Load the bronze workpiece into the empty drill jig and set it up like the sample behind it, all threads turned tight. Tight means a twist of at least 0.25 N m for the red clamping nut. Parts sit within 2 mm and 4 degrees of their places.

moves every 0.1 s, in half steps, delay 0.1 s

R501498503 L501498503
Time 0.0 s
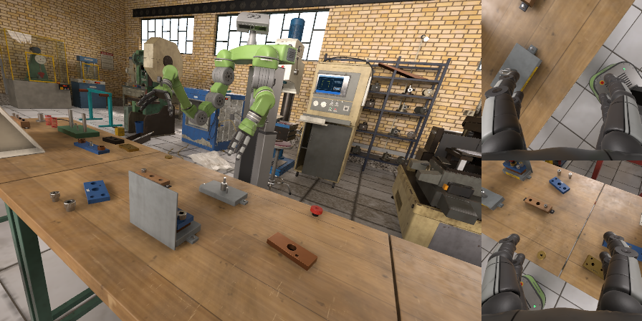C518 R398536526494570429400496504126t518426647i518574647m482574647r482426647e436550606 L499562473461592490495509600126t518574647i518426647m482426647r482574647e526535550

B502502504
B507508513
B513516525
B520524538
B526531550
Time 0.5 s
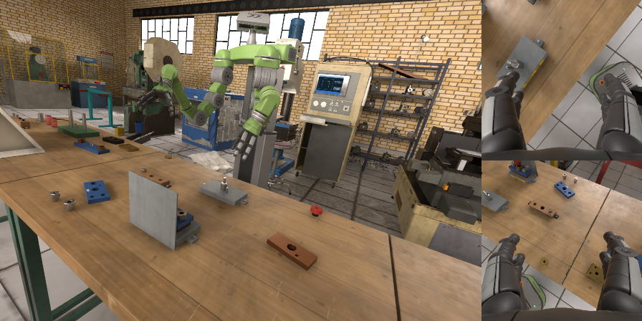C518 R402535515498570428400496499126t518426647i518574647m482574647r482426647e436550599 L506561468462592487490509599126t518574647i518426647m482426647r482574647e529535546

B530537559
B533542565
B535545571
B536547574
B536547574
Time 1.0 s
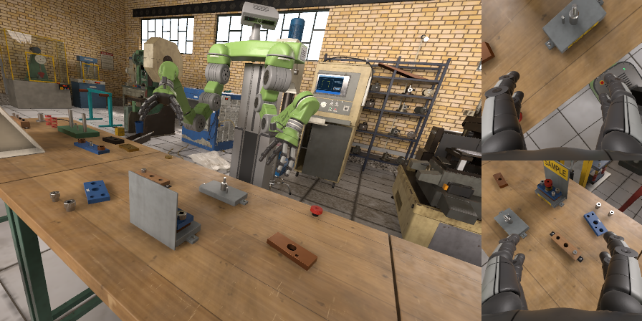C518 R430536461516570431403496475126t518426647i518574647m482574647r482426647e442550555 L542562441466592479466509594126t518574647i518426647m482426647r482574647e544535525

B536546573
B534543569
B531539562
B527534554
B522528544
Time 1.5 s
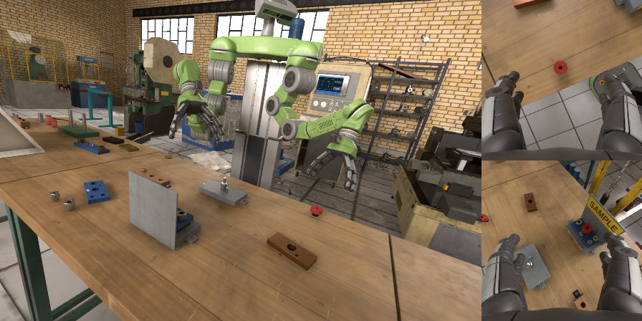C518 R477536411534571438414496449126t518426647i518574647m482574647r482426647e465550500 L591563423473592471442508581126t518574647i518426647m482426647r482574647e571535503

B517520532
B510512520
hold
hold
hold
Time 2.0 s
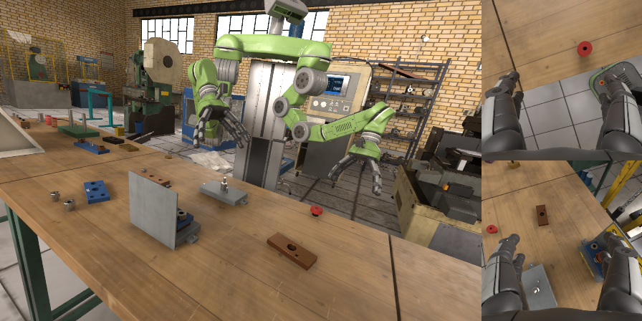C518 R490535402538570440418496443126t518426647i518574647m482574647r482426647e472550490 L603562422475592469436509577126t518574647i518426647m482426647r482574647e578535500

hold
hold
hold
hold
hold
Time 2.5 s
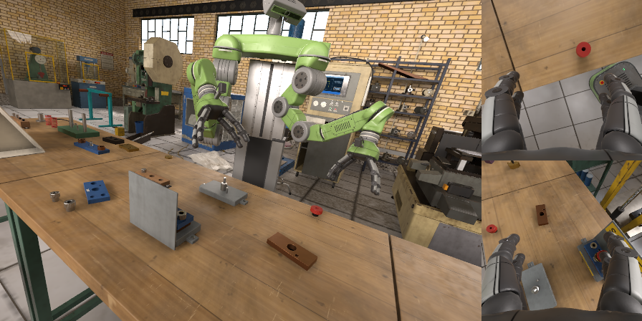C518 R490536402538570440418496443126t518426647i518574647m482574647r482426647e472550490 L603563421475592469436508577126t518574647i518426647m482426647r482574647e578535499

hold
R477498508502502501500 L481498489497516494500
R457498508504506502500 L464498471496532486500
R445500509505508503500 L456498460494542483500
R441500508506510506500 L454498459493550480500
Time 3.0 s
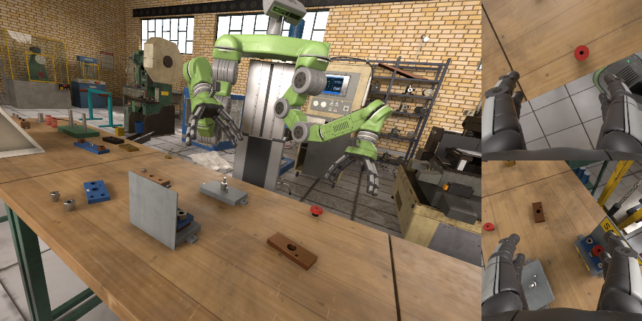C518 R482535404535572440416496446126t518426647i518574647m482574647r482426647e469549490 L596563416476593471455515588126t518574647i518426647m482426647r482574647e578536496

R438498509508510507500 L452496458493552480500
R431498513508512507500 L451496457491558479500
R423496515510514508500 L445498454492566477500
R415496517509516509500 L444496453493572476500
R404496518509520512500 L439496446491584475500
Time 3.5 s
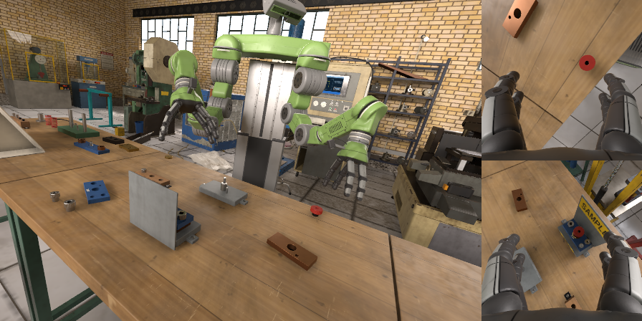C518 R464536406524578443411495455126t518426647i518574647m482574647r482426647e465543493 L584563404481596478509524597126t518574647i518426647m482426647r482574647e578537487

R393498516511524513500e494468515 L433498440492594473500e482486433
R387504518513526514500 L428498435494600474500
R386514517513526514500 L428498435496602475500
R392528518512528516500 L429498438496602477500
R396542516509528516500e486496504 L429500438497602480500
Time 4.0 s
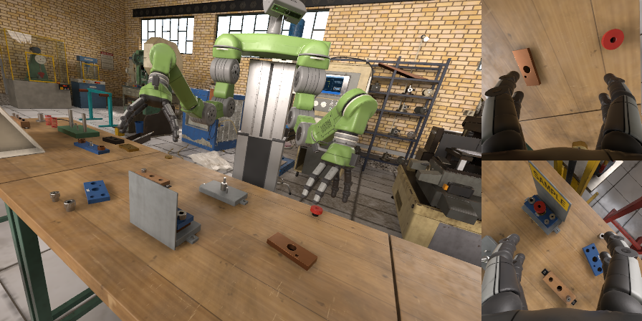C518 R430540411499587450403487478126t518426647i518574647m482574647r482426647e459530499 L563563385490599489591514538126t518574647i518426647m482426647r482574647e572532463

R400554516509526516500 L429508438499602481500e462474424
R406562517507524516500e493506501 L428518435502602483500e456472426
R415566513506522515500 L433538440502600488500
R425566511505520512500 L442556448503592490500
R443550508501514510500 L465556467502570492500
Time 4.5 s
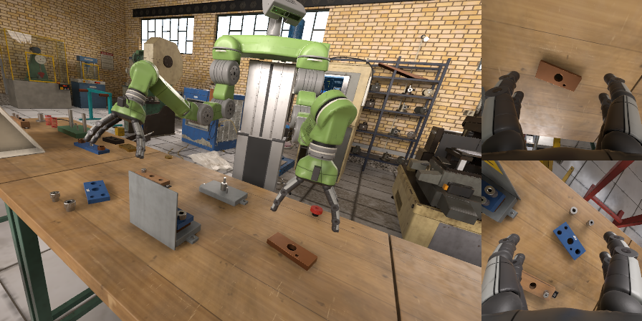C518 R407555414481589458403477496126t518426647i518574647m482574647r482426647e457531500 L546570370497600498589502454126t518574647i518426647m482426647r482574647e562527446

R464534508501508507500 L486546488500546496500
R485514506500504504500 L498526499498522499500
Re496510491 L503508504
hold
hold
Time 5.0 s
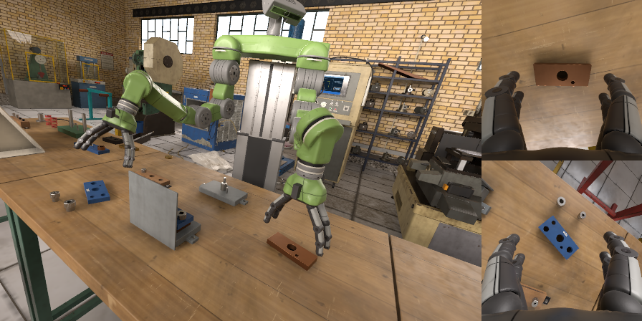C518 R400562415475588460404473501126t518426647i518574647m482574647r482426647e455534500 L543578366501600500571500430126t518574647i518426647m482426647r482574647e558527441

L502500501
R499500502
hold
R501498503
hold
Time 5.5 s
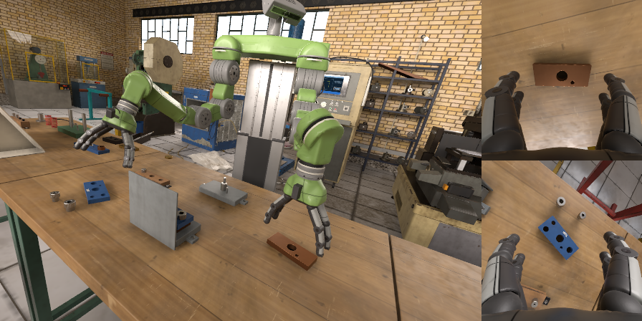C518 R400562415475588460404473501126t518426647i518574647m482574647r482426647e455535500 L543578366500600500571500430126t518574647i518426647m482426647r482574647e559528441

hold
hold
R504496502 L502498505
R503496504
hold
hold
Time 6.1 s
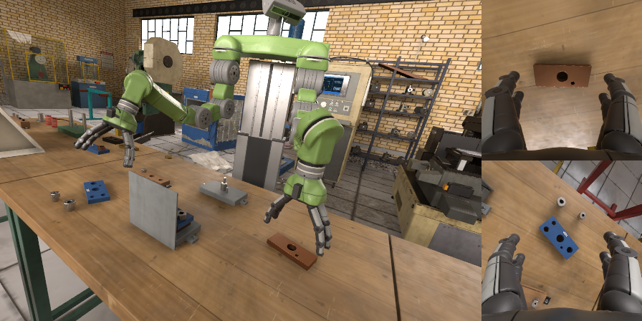C518 R400562415475588460404473501126t518426647i518574647m482574647r482426647e455535500 L543578367500600500572500430126t518574647i518426647m482426647r482574647e559528441

hold
L502512501
L502528501
L504538502
L502540501499498502500
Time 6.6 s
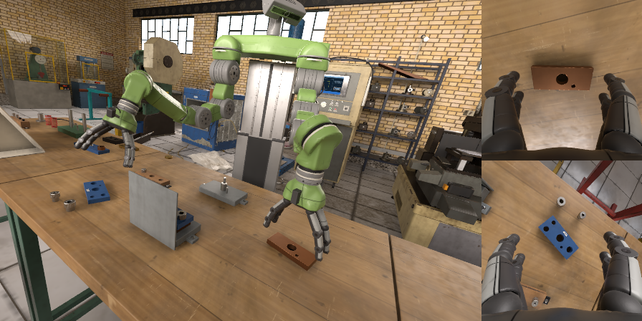C518 R400562415475588460404473501126t518426647i518574647m482574647r482426647e455535500 L543582366500600500571500430126t518574647i518426647m482426647r482574647e559529441

L501532503
L503520504
L503510504
L501502503
hold
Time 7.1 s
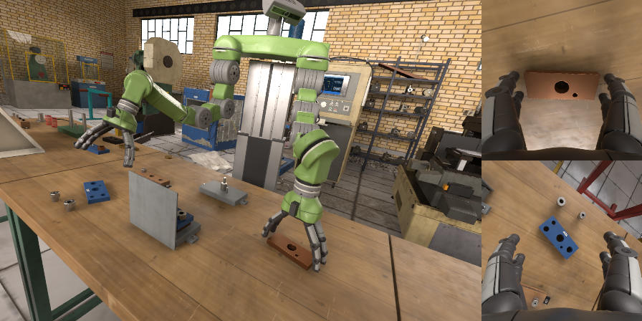C518 R400562415475588460404473501126t518426647i518574647m482574647r482426647e455535500 L544589366500600500572500431126t518574647i518426647m482426647r482574647e559531442

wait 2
L501500503t500494500i500506500m500506500r500494500
L501504503t500489500i500511500m500511500r500489500
L501502503500502500500t500489500i500512500m500512500r500488500
Lt500491500i500511500m500511500r500489500
Lt500497502i500508503m500508503r500492503
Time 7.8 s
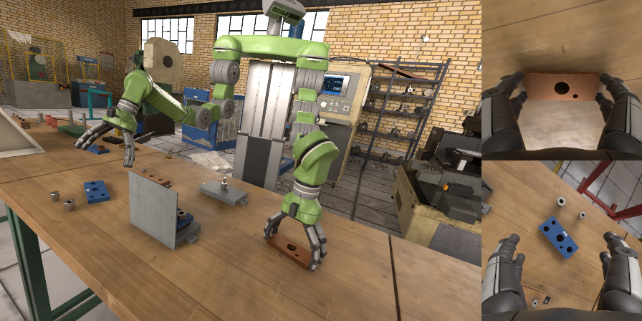C518 R400562415475588460404473501126t518426647i518574647m482574647r482426647e455535500 L543590366500600500572500430116t518566646i518434646m482434646r482566646e559531442

Lt500486504i500525504m500525504r500475504
Lt500474504i500542502m500542502r500458502
Lt500471503i500546501m500546501r500454501
L502498501500500500500m500545500r500454500
Li500544500
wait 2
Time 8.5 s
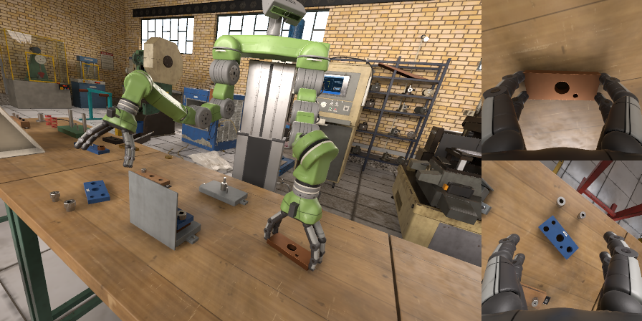C518 R400562415475588460404473501126t518426647i518574647m482574647r482426647e455535500 L543590366500600500572500430113t518565648i518436647m482436647r482565647e559531442

L502486501
L501470503
L500438500499498502500
L497408505500496500500
L487398525498494499500
R500498504 L470408547500494500500
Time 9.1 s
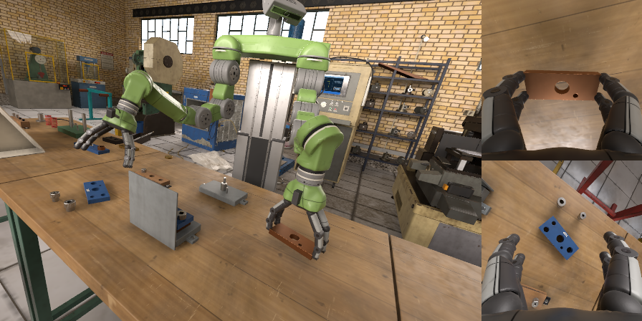C518 R400562415475588460404473501126t518426647i518574647m482574647r482426647e455535500 L543579366500600500573500431113t518565648i518436647m482436647r482565647e559528442

L453434568502492501500
L443458583502492501500
L436478591503492499500
L436486592503492499500
L435490594502492501500
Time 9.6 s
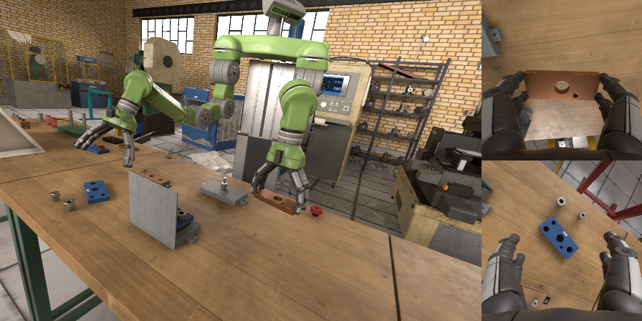C518 R400562415475588460404473501126t518426647i518574647m482574647r482426647e455534500 L529564387500600499578499437113t518565648i518436647m482436647r482565647e553527458

L436494592502492501500
L436496592502492501500
L435496594502492501500
L435498594502492501500
L437500593503492499500
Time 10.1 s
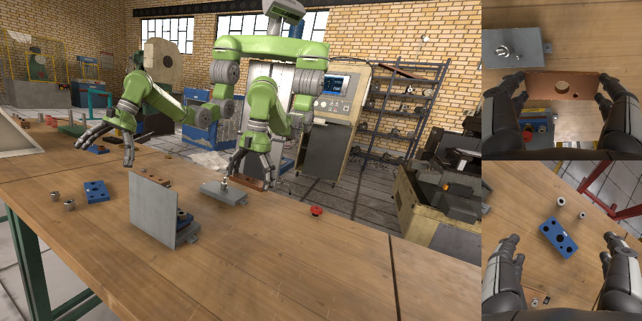C518 R400562415475588460404473501126t518426647i518574647m482574647r482426647e455534500 L512563409500600498582499443113t518565648i518436647m482436647r482565647e551527472

L438504592504494500500
Re499502497 L442510585504494502500e496480541
L457516565
L473518540
L489514519
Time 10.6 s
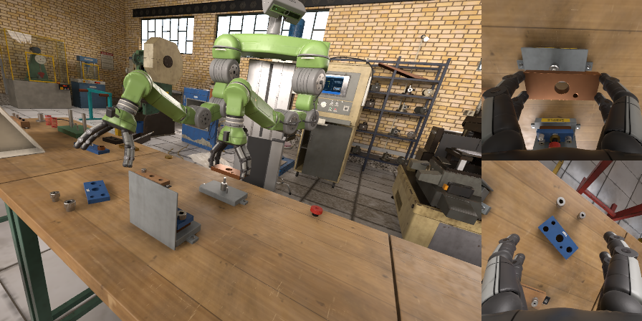C518 R399561415475588460404473501126t518426647i518574647m482574647r482426647e455535500 L496567431500600499586499448113t518565648i518436647m482436647r482565647e549525484

L499506506
L504502502
hold
hold
hold
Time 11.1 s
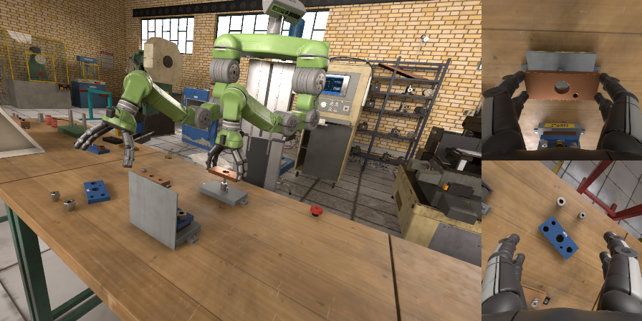C518 R400562415475588460404473501126t518426647i518574647m482574647r482426647e455535500 L495570434500600500585500448113t518565648i518436647m482436647r482565647e549527485

hold
hold
L502496501
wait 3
L502510505
L501528507
